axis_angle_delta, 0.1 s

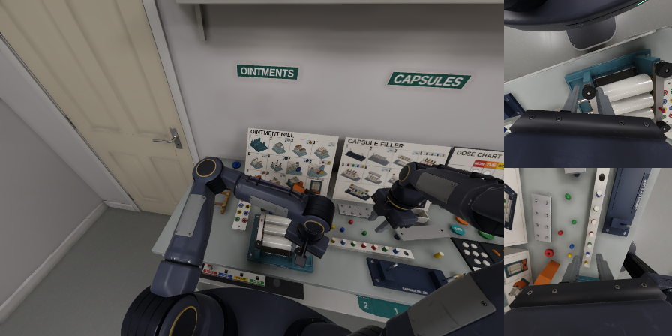R 412 -340 174, 0 0 -100, -97 -26 0, 31. L 299 -99 120, -1 0 -100, 39 92 0, 31. Base. Camera 54 14 707, 71 13 -69, 18 -98 0

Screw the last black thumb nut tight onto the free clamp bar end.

right position: 0.0 0.0 0.0; rotation: -0.98 -0.19 0.02 0.1
left position: 0.0 0.0 0.0; rotation: 0.00 0.00 1.00 29.0
base: 0.0 0.0 0.0
